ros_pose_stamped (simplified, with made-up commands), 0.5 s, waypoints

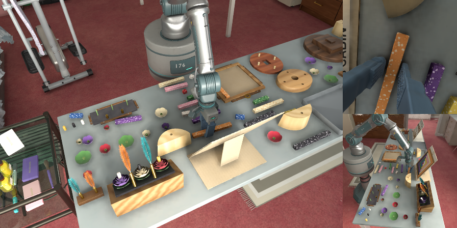R 646 -62 16, 1 0 -100, -100 -6 -1, 27. Base. Camera 1297 -355 860, -67 15 -73, 27 96 -5
pose: {position: {x: 0.6465, y: -0.0618, z: 0.0158}, orientation: {x: -0.728, y: 0.685, z: -0.001, w: 0.004}}
gripper: {position: 0.0274}
base: {forward: 0.0000, left: 0.0000, turn_left: 0.000}

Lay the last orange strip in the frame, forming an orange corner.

pose: {position: {x: 0.6465, y: -0.0619, z: 0.0157}, orientation: {x: -0.728, y: 0.685, z: -0.001, w: 0.004}}
gripper: {position: 0.0124}
